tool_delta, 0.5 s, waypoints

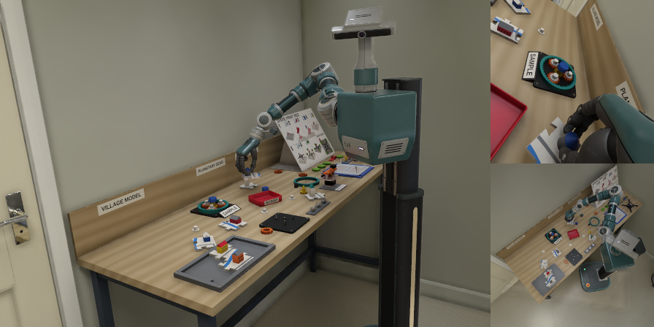R -18 472 1713, 1 100 1, -87 1 -50, 17, tips 16 33 124, 23 64 125, 5 65 125, -10 43 56, -22 42 51. Base. Camera 582, -2 25 97, 100 7 0

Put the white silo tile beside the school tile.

R634627499499501544485t501516495i499493498m501491497r500500500l500500500 B500500500
